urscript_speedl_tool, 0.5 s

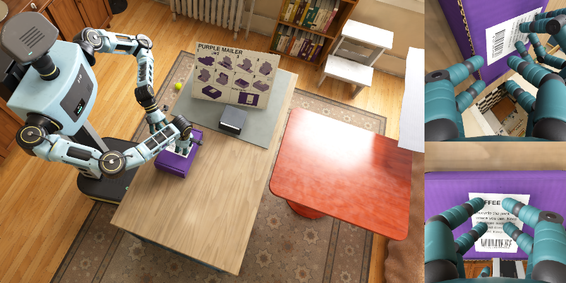R -70 1221 541, 2 100 1, -35 1 -94, 20, tips 19 -21 130, 19 16 129, -19 18 130, -19 -18 130. L -168 1191 581, 37 69 -62, 73 -63 -27, 27, tips 19 22 131, 19 -22 131, -19 -21 131, -19 22 131. Base. Camera 2094, 4 90 43, 100 -5 0

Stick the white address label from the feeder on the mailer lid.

speedl(in_tool([-0.023, -0.001, -0.038, 0.00, 0.00, 0.00]), a=5) # right
rq_move(169) # right
set_thumb([-0.002, -0.004, 0.001]) # right
set_index([0.000, 0.004, 0.000]) # right
set_middle([0.000, 0.000, 0.000]) # right
set_ring([0.000, 0.000, 0.000]) # right
speedl(in_tool([0.098, 0.074, -0.117, 0.00, 0.00, 0.00]), a=5) # left
rq_move(85) # left
set_thumb([0.000, 0.045, 0.000]) # left
set_index([0.000, -0.044, 0.000]) # left
set_middle([0.000, -0.046, 0.000]) # left
set_ring([0.000, 0.044, 0.000]) # left
set_base([0.000, 0.000, -0.002])
